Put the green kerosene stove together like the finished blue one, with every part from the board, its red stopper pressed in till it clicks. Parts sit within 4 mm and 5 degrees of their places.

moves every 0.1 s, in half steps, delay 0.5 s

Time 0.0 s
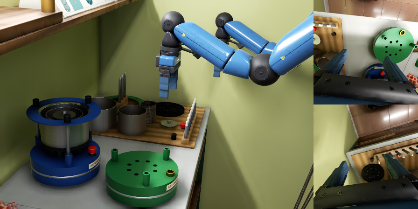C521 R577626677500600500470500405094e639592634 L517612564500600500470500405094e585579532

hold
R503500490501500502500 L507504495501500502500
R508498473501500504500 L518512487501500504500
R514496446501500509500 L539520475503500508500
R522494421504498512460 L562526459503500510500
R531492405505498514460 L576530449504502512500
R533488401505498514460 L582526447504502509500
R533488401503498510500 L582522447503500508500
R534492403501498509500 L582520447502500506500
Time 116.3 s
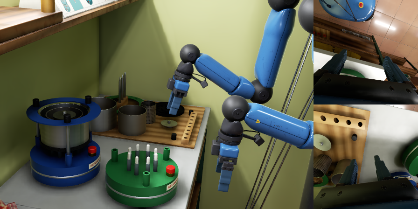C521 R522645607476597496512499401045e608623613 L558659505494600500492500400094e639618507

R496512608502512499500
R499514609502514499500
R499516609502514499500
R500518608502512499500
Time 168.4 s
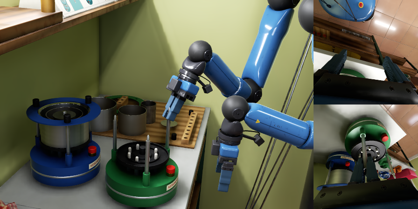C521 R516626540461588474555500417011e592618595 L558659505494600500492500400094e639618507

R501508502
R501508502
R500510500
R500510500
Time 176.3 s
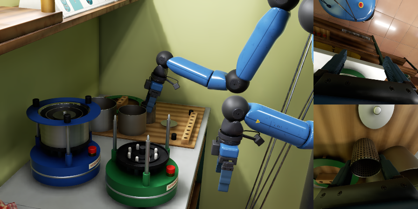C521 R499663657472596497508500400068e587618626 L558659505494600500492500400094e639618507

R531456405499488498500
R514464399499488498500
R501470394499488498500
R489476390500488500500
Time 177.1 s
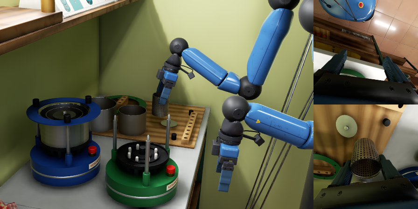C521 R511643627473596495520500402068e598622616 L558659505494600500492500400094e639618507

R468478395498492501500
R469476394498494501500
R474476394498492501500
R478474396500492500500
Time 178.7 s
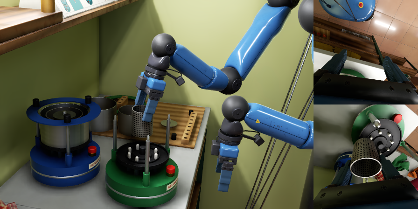C521 R495624537475596489541500409068e569604583 L558659505494600500492500400094e639618507

R501504502
R501500502
hold
hold
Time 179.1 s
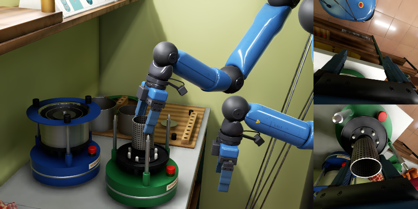C521 R497628525475596488543500410068e570602577 L558659505494600500492500400094e639618507

hold
hold
R501498502
hold
hold
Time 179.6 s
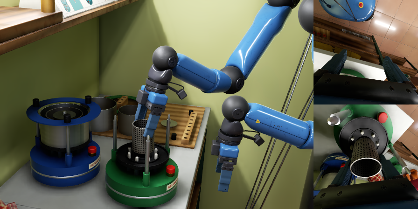C521 R497631525476596488544500410068e570602578 L558659505494600500492500400094e639618507

hold
R500502500
R500504500500500503500
R500506500
R502508499
R502508499
R500508500
R500508500
R500510500
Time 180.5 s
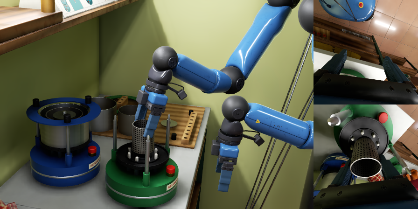C521 R497631525475596488544500410068e571603578 L558659505494600500492500400094e639618507

R500510500
R501510502
R501508502
R500508500
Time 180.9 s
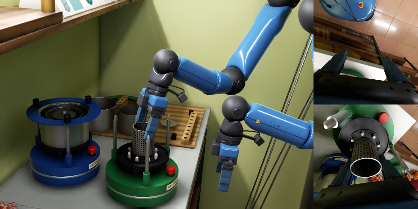C521 R497633525474596488544500410068e571603578 L558659505494600500492500400094e639618507

R500508500
hold
hold
R500500500
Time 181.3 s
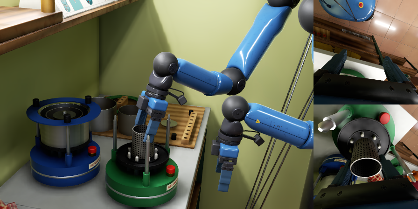C521 R497635525474596488544500410068e572604579 L558659505494600500492500400094e639618507

hold
hold
hold
R500500500500500500514
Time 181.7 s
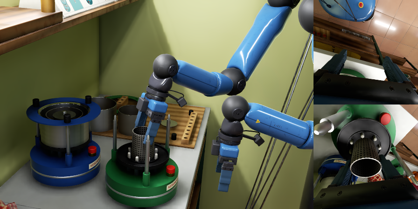C521 R497637525475596488544500410068e572604579 L558659505494600500492500400094e639618507

hold
hold
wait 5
R500482500
R502464499
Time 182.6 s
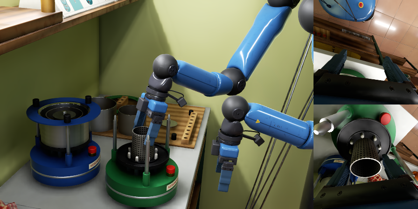C521 R497637525475596488544500410082e572604579 L558659505494600500492500400094e639618507

R502454499
R501450504
R497454527498500501500
R494464553
R491478580500500503500
R488490597500500503460
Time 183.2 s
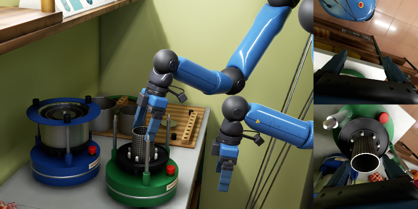C521 R497632525475596488544500410082e571603578 L558659505494600500492500400094e639618507

R489504606498500501460
R491512605500500500460
R492520603
R493524601501502502460
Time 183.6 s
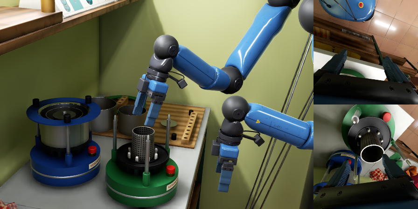C521 R496623532474596487544500410082e570603580 L558659505494600500492500400094e639618507

R493526601501502502473
R494528602501502502500
R494530602500502503500
R493530601500502503500
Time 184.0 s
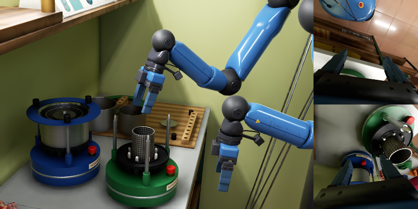C521 R493625558473595486544499410055e572610594 L558659505494600500492500400094e639618507

R492532599500502503500
R492534599498502504500
R493536598498502504500
R493540593499504506500
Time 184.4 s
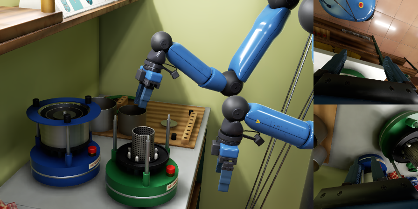C521 R492631581471595486543500410028e577614604 L558659505494600500492500400094e639618507

R493544583
R494548568500502503500
R496540542
R498528518
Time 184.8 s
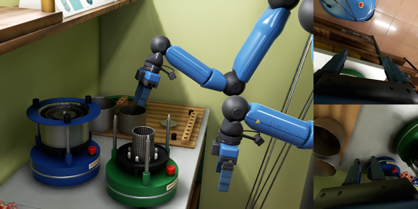C521 R490639602469594485541499409028e581617613 L558659505494600500492500400094e639618507

R501514504501500502500
R500504500
hold
hold
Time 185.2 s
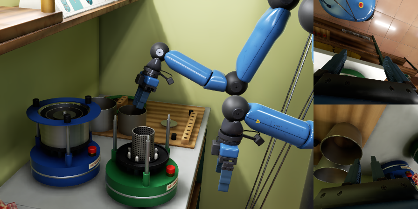C521 R489647617466593485540500408028e584618617 L558659505494600500492500400094e639618507

R500512500
R497524500
R497536500
R499542498
R500536500
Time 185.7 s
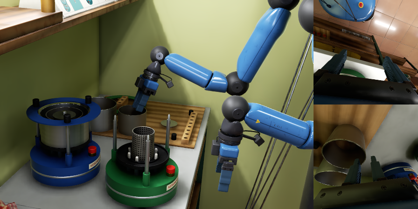C521 R488650618465593485540500408028e585618617 L558659505494600500492500400094e639618507

R500522500
R500510500
hold
hold
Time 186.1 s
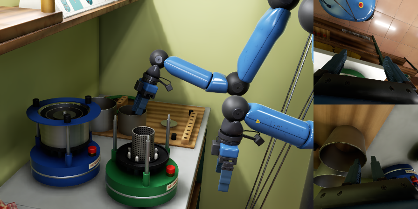C521 R488655618466593485540500408028e586618617 L558659505494600500492500400094e639618507

R500498500499500498472
hold
hold
hold
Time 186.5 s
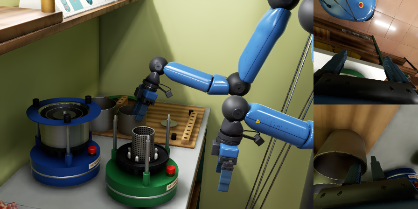C521 R488661618466593485540500408028e587619617 L558659505494600500492500400094e639618507

hold
hold
hold
hold
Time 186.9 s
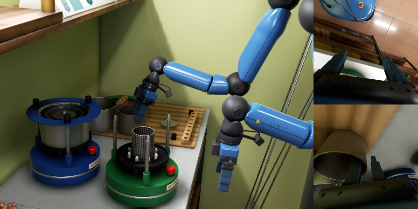C521 R488661618466593485540499408028e586619617 L558659505494600500492500400094e639618507

R500486500
R501472502501502502500
R504462499501508502500
R504458492500518500500
R499448474500526500500
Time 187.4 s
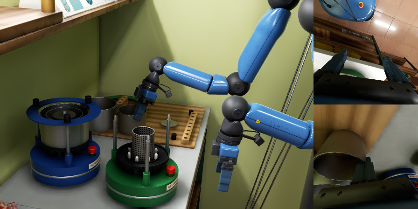C521 R488661618466593485540499408004e586619617 L558659505494600500492500400094e639618507

R490440455500532500500
R485436440500534500500
R481436428500534500500
R478434420500532500500
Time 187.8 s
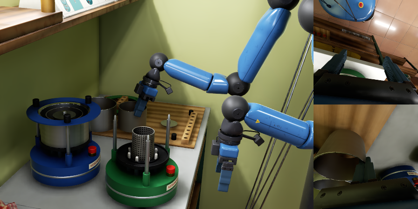C521 R488656618465593486537500407004e586619617 L558659505494600500492500400094e639618507

R477436416500528500500
R479438415500524500500
R479442415500522500500
R480442413500520500500
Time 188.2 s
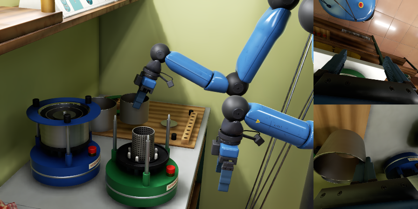C521 R487643609463593494515500401004e583617613 L558659505494600500492500400094e639618507

R484444411500516500500
R485444410500514500500
R487444409498512501500
R490446406500508503500
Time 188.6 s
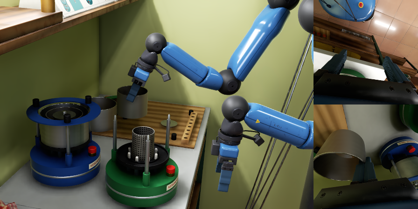C521 R482630591463593502493500400004e573612604 L558659505494600500492500400094e639618507

R492450405501506502500
R496450405500502500500
R501452404500498500500
R508456401500492500500
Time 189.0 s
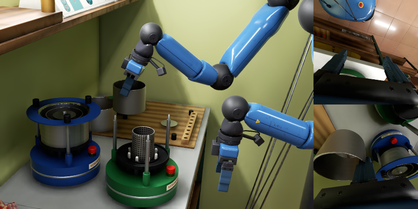C521 R478617571464593508479500402004e563604592 L558659505494600500492500400094e639618507

R516458401500486500500
R525466404500478500500
R534474413500472500500
R541486427500468500500
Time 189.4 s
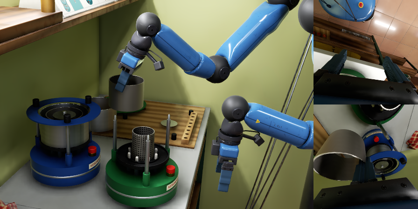C521 R476605548464593509475500403004e556590576 L558659505494600500492500400094e639618507

R544496442498464501500
R548508457500462500500
R550514470500464500500
R551522479500464500500
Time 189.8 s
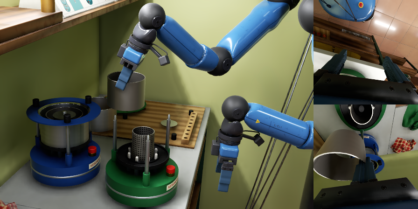C521 R479598529463593506484500401004e556583567 L558659505494600500492500400094e639618507

R550530487500464500500
R545536495502468499500
R539538500502474499500
R526536502500484500500
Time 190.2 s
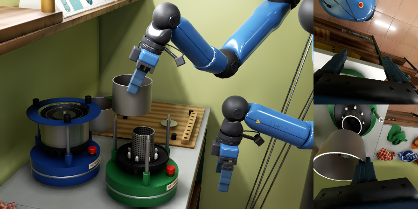C521 R489597515462593496511500401004e561585563 L558659505494600500492500400094e639618507

R511528502500494500500
R503516500
hold
hold
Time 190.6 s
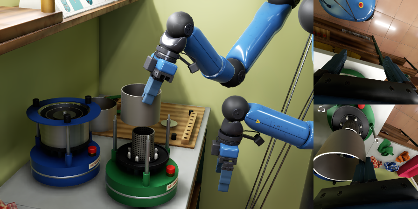C521 R500603512465593486536500407004e568593566 L558659505494600500492500400094e639618507

hold
R500510500
R502526499
R502542499
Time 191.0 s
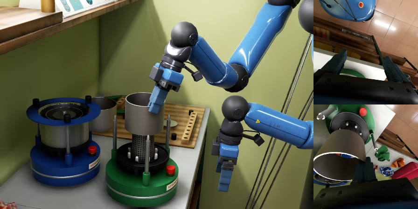C521 R503609512466593484543500410004e571598569 L558659505494600500492500400094e639618507

R500550500
R501552502
R501550502
R500538500
